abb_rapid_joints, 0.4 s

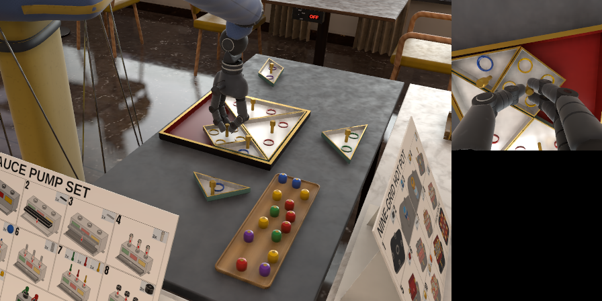R joints 81 51 -113 119 -65 -17 12, 554 -271 54, -3 2 -100, -80 60 4, 3, tips 0 -13 176, 15 10 178, -15 14 178. Torso joints 834. Base. Camera 590 -1496 737, -3 85 -53, 100 5 2
MoveAbsJ [81.4,50.8,-113.5,119.5,-65.2,-17.4,12.3], vmax, fine, tool0;
g_MoveTo 2.5;
Set_thumb [0.0,-13.0,176.4];
Set_index [15.2,10.2,178.3];
Set_middle [-15.2,13.8,178.3];
Set_torso [834.4];
Set_base [0.0,0.0,0.0];

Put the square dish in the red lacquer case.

MoveAbsJ [81.4,50.8,-113.5,119.4,-65.2,-17.5,12.3], vmax, fine, tool0;
g_MoveTo 17.0;
Set_thumb [0.0,-20.7,176.4];
Set_index [15.2,21.2,178.1];
Set_middle [-15.2,21.9,178.3];
